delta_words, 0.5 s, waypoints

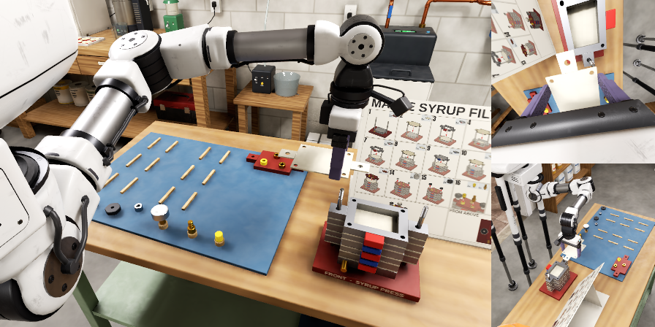R 172 354 519, 0 100 1, -37 1 -93, 89. Base. Camera 567, -2 57 82, 100 3 0

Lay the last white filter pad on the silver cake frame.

R right 91 down 13 near 84 tipaway 0 close 8 B500500500
